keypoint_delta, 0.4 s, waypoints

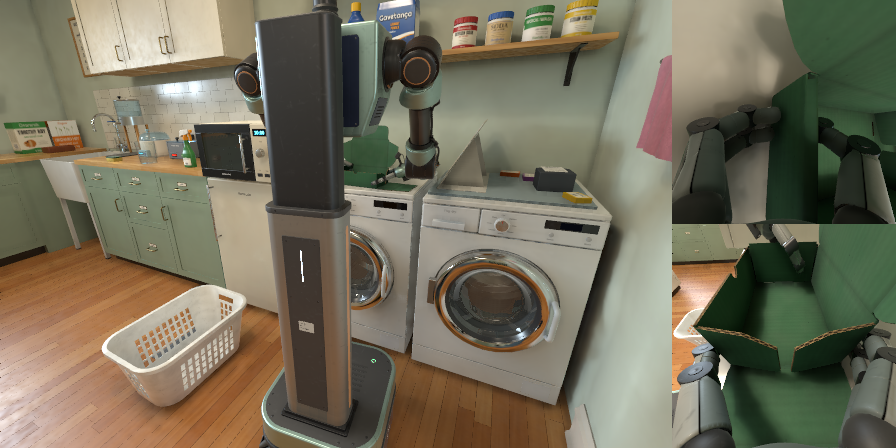R 200 312 1415, -78 40 48, 51 -4 86, 126, tips 0 -77 144, 12 81 141, -12 78 144. L 50 318 1553, 57 76 32, 78 -38 -49, 13, tips 0 16 131, 12 -11 129, -12 -17 129. Base. Camera 1195, -1 35 94, 100 3 0

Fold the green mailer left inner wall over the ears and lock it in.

R499501500501499505497500497t500513505i500492504m500487505 L493501505505494497527488483t500485490i500507497m500512495 B500500500
